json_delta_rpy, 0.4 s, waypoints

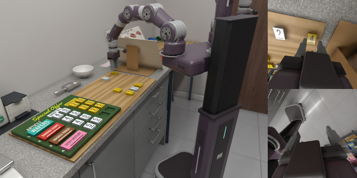R 97 -432 1223, 0 0 -100, 0 -100 0, 94. L 567 276 972, 0 -1 -100, 51 -86 1, 40. Base. Camera -715 901 1493, 76 -47 -44, -53 -85 -2

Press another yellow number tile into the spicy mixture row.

{"right": {"position": {"x": -0.2, "y": 0.1, "z": 0.0}, "rotation": {"roll": 0.0, "pitch": -0.1, "yaw": 0.0}}, "left": {"position": {"x": -0.8, "y": 3.1, "z": -28.6}, "rotation": {"roll": 0.0, "pitch": 0.1, "yaw": 0.5}}, "base": {"forward": 0.0, "left": 0.1, "turn_left": 0.0}}
